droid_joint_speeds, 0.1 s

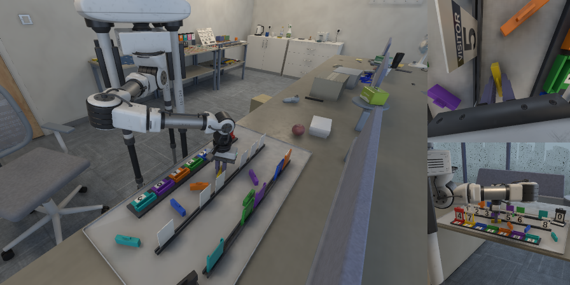R joints 40 91 -101 118 86 -80 -57, 644 135 24, -1 0 -100, -70 -71 0, 13. Torso joints 582. Base. Camera 1147 -172 567, -73 39 -56, 46 89 2

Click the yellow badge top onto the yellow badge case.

[-0.02, -0.01, 0.02, 0.02, 0.00, -0.02, 0.04, 1.00, 0.075, 0.000, 0.000, 0.00]
